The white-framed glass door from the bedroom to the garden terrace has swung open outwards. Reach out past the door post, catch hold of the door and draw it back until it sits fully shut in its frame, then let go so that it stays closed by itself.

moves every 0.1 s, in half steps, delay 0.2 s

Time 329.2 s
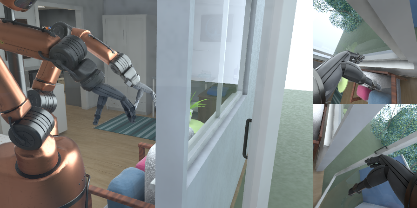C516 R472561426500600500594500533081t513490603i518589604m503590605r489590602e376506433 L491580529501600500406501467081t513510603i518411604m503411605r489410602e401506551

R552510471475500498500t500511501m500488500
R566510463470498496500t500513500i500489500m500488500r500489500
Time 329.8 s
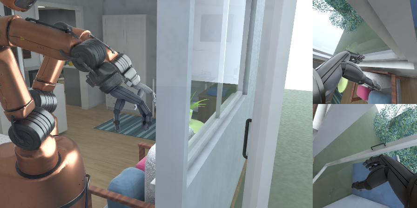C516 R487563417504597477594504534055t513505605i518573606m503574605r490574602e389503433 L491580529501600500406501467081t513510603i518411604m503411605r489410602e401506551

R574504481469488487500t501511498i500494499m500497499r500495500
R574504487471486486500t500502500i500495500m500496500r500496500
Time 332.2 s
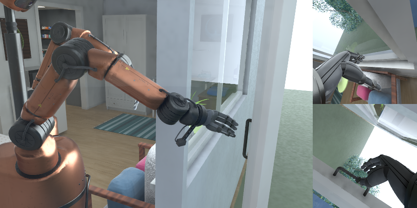C516 R561575441588541476526500596027t513520604i518559605m503560605r490560602e446519431 L491580529501600500406501467081t513510603i518411604m503411605r489410602e401506551

R498498499
hold
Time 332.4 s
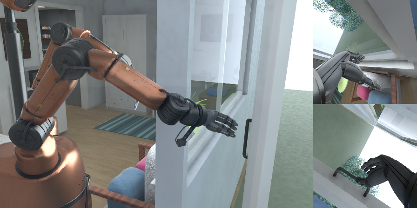C516 R561575441588541476526500596027t513520604i518559605m503560605r490560602e446520431 L491580529501600500406501467081t513510603i518411604m503411605r489410602e401506551

R505498498
R523498493
R539498490t500504500i500494500m500495500r500494500
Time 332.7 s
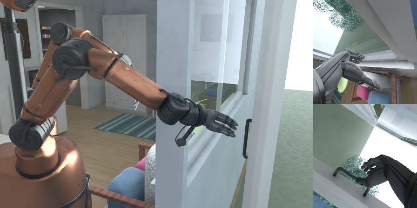C516 R561575441588541476526500596027t513520604i518559605m503560605r490560602e446520431 L491580529501600500406501467081t513510603i518411604m503411605r489410602e401506551

R547498487
R543498485t500504500i500494500m500495500r500494500
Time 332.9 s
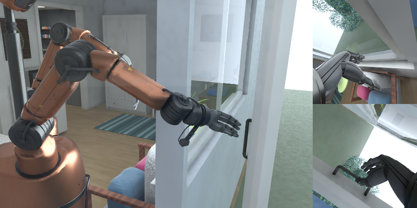C516 R564574440588541476526500596027t513520604i518558605m503560605r490559602e448521431 L491580529501600500406501467081t513510603i518411604m503411605r489410602e401506551

R534496488t500504500i500494500m500495500r500494500
R522496491i500494500m500495500r500494500
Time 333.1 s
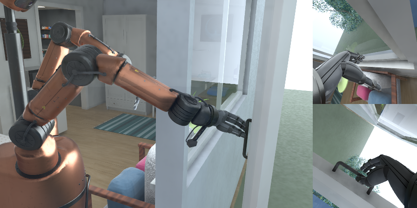C516 R569574438588541476526500596019t513523604i518554606m503556605r490555602e452524432 L491580529501600500406501467081t513510603i518411604m503411605r489410602e401506551

R513498494t500503500i500494500m500495500r500494500
R506498494t500504500i500494500m500495500r500494500
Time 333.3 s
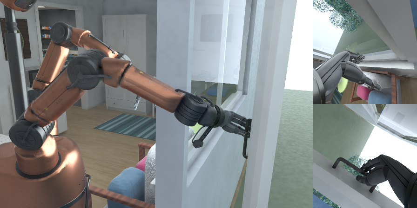C516 R573574437588541476526500596014t513525604i518550606m503553605r490551603e455527432 L491580529501600500406501467081t513510603i518411604m503411605r489410602e401506551

R503498492t500504500i500494499m500495500r500494500
Rt500504500m500495500
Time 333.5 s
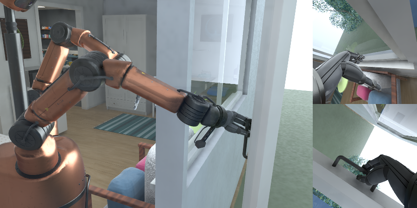C516 R574574437588541476526500596009t513527604i518547606m503550605r489548603e456528433 L491580529501600500406501467081t513510603i518411604m503411605r489410602e401506551

R496500499t500504500i500498500m500494500
R493500502t499504500
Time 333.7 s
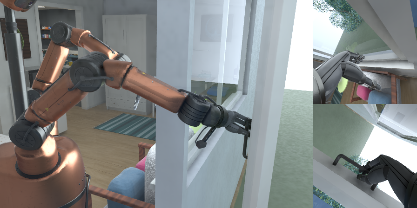C516 R574574436588541476526500596003t513529604i518544606m503547606r489544603e457528432 L491580529501600500406501467081t513510603i518411604m503411605r489410602e401506551

R489500509t499504500
R482498515500498500500t500505500
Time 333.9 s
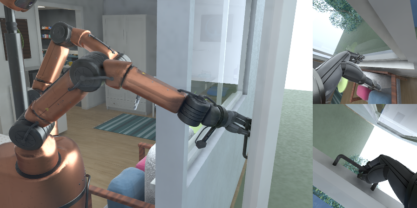C516 R574574436588541476526500596000t513531604i518545606m503543606r490543603e457528432 L491580529501600500406501467081t513510603i518411604m503411605r489410602e401506551

R478496522500494500500t501507497i499492497m500497498r500496500
R469498534500492500500t504525488i498483493m501493496
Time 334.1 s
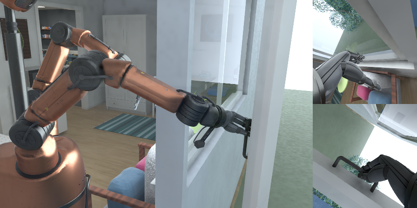C516 R573574437588541476526500596000t512532605i518544606m503542606r490542603e456528432 L491580529501600500406501467081t513510603i518411604m503411605r489410602e401506551

R459496545500490500500t507538476i497475487m501489494
R448496554501486503500t507539473i497474485m501490494
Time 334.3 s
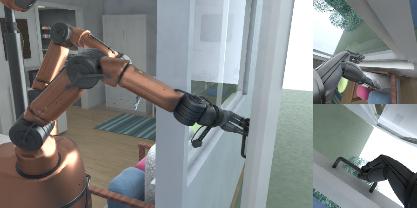C516 R571574439588541478524500597000t512532605i518544606m503540605r489541603e454526432 L491580529501600500406501467081t513510603i518411604m503411605r489410602e401506551

R437496561501484503500i496474485m500491494
R431496565499484502500t506536475
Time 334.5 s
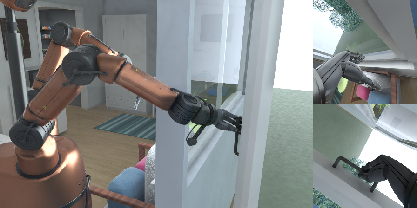C516 R566574444589542481520500598000t513535604i518543606m504537603r489539603e452523432 L491581529501600500406500467081t513510603i518411604m503411605r489410602e401506551

R423496569499482502500t506535476i497473484
R417496569501482503500i496473484
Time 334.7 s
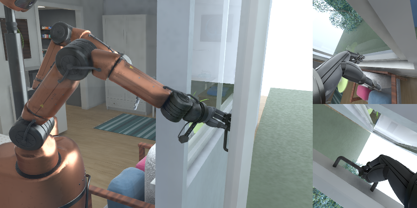C516 R559574451590542487514500599000t513537603i518543606m504535602r490539603e448520432 L491580529501600500406501467081t513510603i518411604m503411605r489410602e401506551

R415496568501482503500
R412496565499480504500
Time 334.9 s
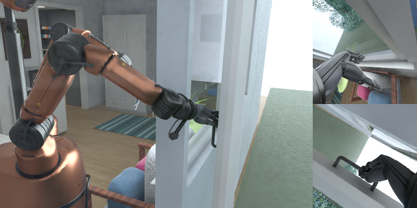C516 R551574458590543493508500600000t513537603i518543606m504534601r490539603e443516432 L491580529501600500406501467081t513510603i518411604m503411605r489410602e401506551

R411496560499480504500
R410496558499482502500
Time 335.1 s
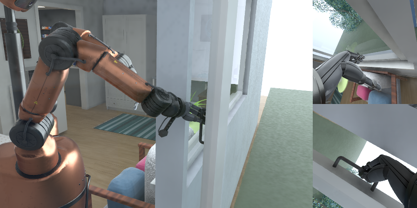C516 R539574467590544501499500600000t513537603i518543606m504534601r490539603e435512432 L491580529501600500406501467081t513510603i518411604m503411605r489410602e401506551

R408496553499482502500
R409496549499482502500
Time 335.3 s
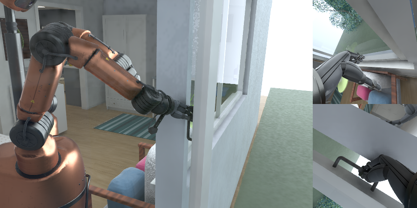C516 R531574472589545506493500600000t513537603i518543606m504534601r490539603e432510432 L491580529501600500406501467081t513510603i518411604m503411605r489410602e401506551

R415496545500484500500
R422498537500488500500
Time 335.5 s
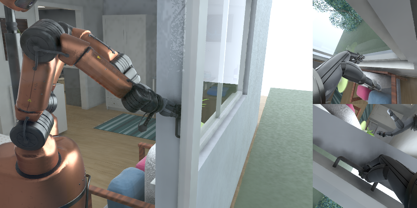C516 R521574478588545512487500599000t513537603i518543606m504534601r490539603e426508432 L491580529501600500406500467081t513510603i518411604m503411605r489410602e401506551

R433498528500490500500t505531479m500497499
R443498523500490500500t505530480i496471483
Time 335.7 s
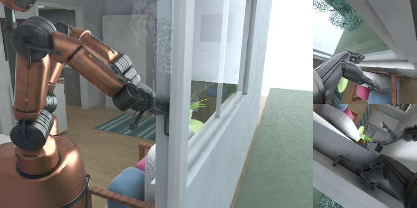C516 R512574483588545517481500598000t513540602i518543606m504532600r490539603e420506431 L491580529501600500406501467081t513510603i518411604m503411605r489410602e401506551

R454498518499490502500
R464498513499492502500m500497498
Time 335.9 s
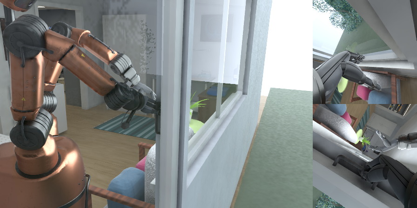C516 R503574487587545521476500597000t513540602i518544606m504532600r490539603e414505431 L491580529501600500406501467081t513510603i518411604m503411605r489410602e401506551

R472500507i496470482
R483500500500498500500t505528481r502494497
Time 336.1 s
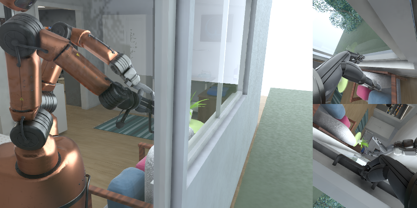C516 R499574489586545524473500596000t513542601i518544606m504532600r489539603e412505431 L491580529501600500406501467081t513510603i518411604m503411605r489410602e401506551

R475500504
R471500505497496501500r501495497
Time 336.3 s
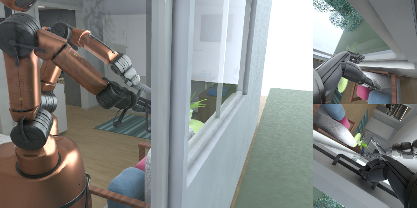C516 R498574489586545524473500596000t512541601i518543606m504531600r490538602e410504431 L492581529501600500406500467081t513510603i518411604m503411605r489410602e401506551

R466500505t507531478i496474485r500499499
R466498507t507531477
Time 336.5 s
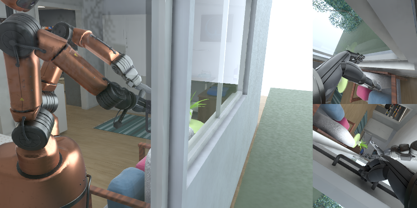C516 R498574489586545525472499596000t512541602i518542606m504531599r491534600e409504431 L493581529500600500406500467081t513510603i518411604m503411605r489410602e402506551

R468498508500498500500
hold
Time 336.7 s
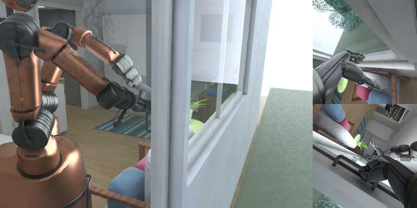C516 R497574489585546525471500596000t512540602i518542606m504531599r491533599e409504430 L493581529500600500406500467081t513510603i518411604m503411605r489410602e402506551

hold
R468498506
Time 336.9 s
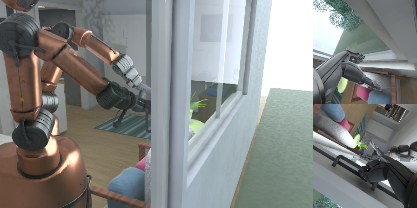C516 R497574489585545526471500596000t512540602i518542605m504530599r491533599e409504430 L493581529500600500406500467081t513510603i518411604m503411605r489410602e401506551

R473498505t504521488i497484492
R486500504t501504499i500497499m500499500
R494500504t500498500i500502500m500502500r500502500
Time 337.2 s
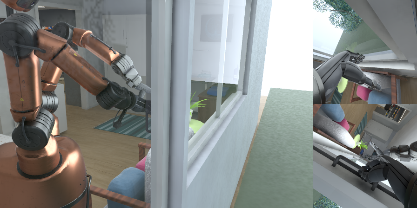C516 R497574490585545526471500596000t512540602i518542605m504530599r491533599e409504430 L493581529500600500406500467081t513510603i518411604m503411605r489410602e401506551

R496500505t500497500i499504500m500505501r500504500
R498500506t499492500i500509499m500514503r500512501
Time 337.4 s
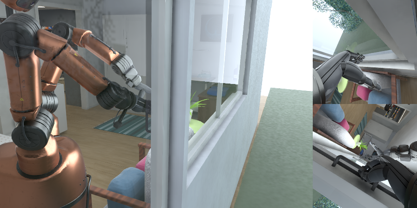C516 R497574490585545527470500595000t512539602i519542606m504530599r491533599e410504431 L492581529500600500406500467081t513510603i518411604m503411605r489410602e401506551

Rt499475502i501520500m500525506r500525503
R493502502t498460501i499523500m500534507r499533503
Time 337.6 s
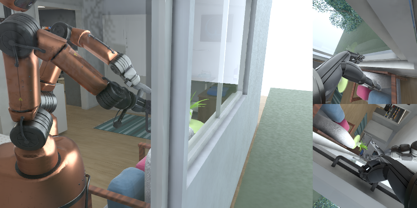C516 R497574490585545527470500595000t513537602i519545606m504530598r491535599e411504431 L491580529501600500406501467081t513510603i518411604m503411605r489410602e401506551

R489500496t499470501i499520500m500530504
R484500492500500500500t500487499m499519501r499514500
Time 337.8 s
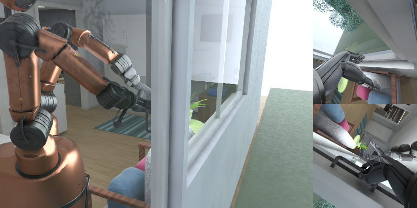C516 R497574491585545527470500595006t513529603i519553605m504542601r491546601e411504431 L491580529501600500406501467081t513510603i518411604m503411605r489410602e401506551

R480500489500498500500t500494500m499509500r499507499
R472500495500494500500t500497500
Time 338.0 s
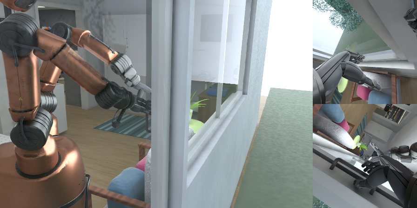C516 R495574491585545527470500595045t513508605i518568606m504563605r490567603e409504431 L491580529501600500406501467081t513510603i518411604m503411605r489410602e401506551

R464500507500488500500t500501500m500502500
R457500519500480500500t500503500
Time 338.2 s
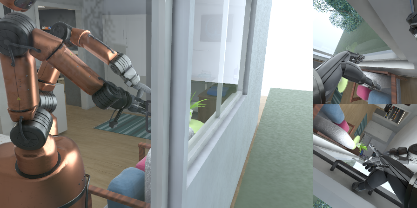C516 R493574490585545527469500595056t512503604i518572605m504571605r490572602e407504430 L491580529501600500406501467081t513510603i518411604m503411605r489410602e401506551

R456500536500474500500
R459500545499472502500
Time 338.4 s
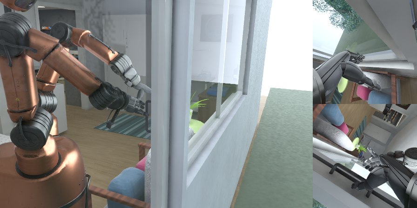C516 R489574490584545531465500594057t513503604i518573605m503572605r490574602e405504430 L491580529501600500406501467081t513510603i518411604m503411605r489410602e402506551

R465500545499472502500
R473500541500476500500
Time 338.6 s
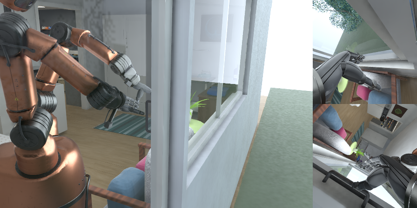C516 R484574494580545539456500590056t513505604i518573605m503573605r490574602e404504430 L491580529501600500406501467081t513510603i518411604m503411605r489410602e401506551

R481500531500482500500
R489498520502490501500
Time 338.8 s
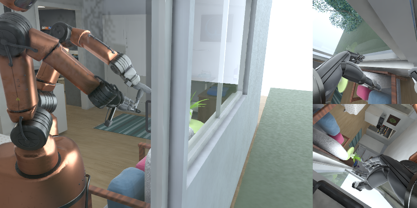C516 R480574499575546547447500585055t513505604i518573605m503573605r490574602e406504430 L491580529501600500406501467081t513510603i518411604m503411605r489410602e401506551

hold
R499500502500498500500
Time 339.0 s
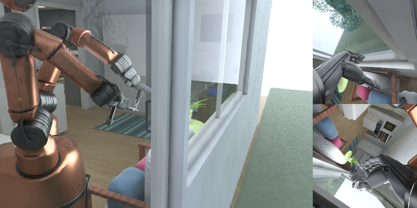C516 R477574503572546552441501581055t513505604i518573605m503573605r490574602e408504431 L491580529501600500406501467081t513510603i518411604m503411605r489410602e401506551

hold
hold
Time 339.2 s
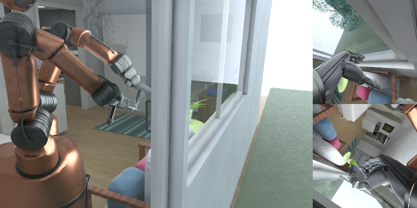C516 R477574504571546554440500580055t513505604i518573605m503573605r490574602e408504431 L491580529501600500406501467081t513510603i518411604m503411605r489410602e401506551

hold
hold
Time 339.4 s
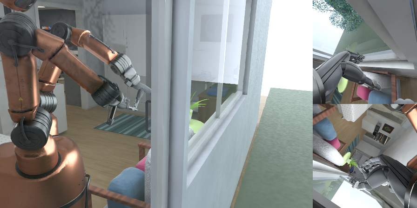C516 R477574505571546554439500579055t513505604i518573605m503573605r490574602e409504431 L491580529501600500406501467081t513510603i518411604m503411605r489410602e401506551

hold
hold
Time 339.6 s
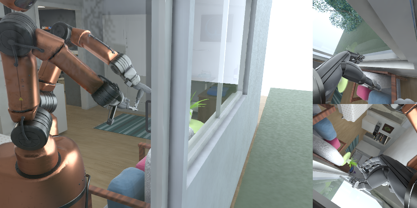C516 R477574505571546554439500579055t513505604i518573605m503573605r490574602e409504431 L491580529501600500406501467081t513510603i518411604m503411605r489410602e401506551

hold
hold
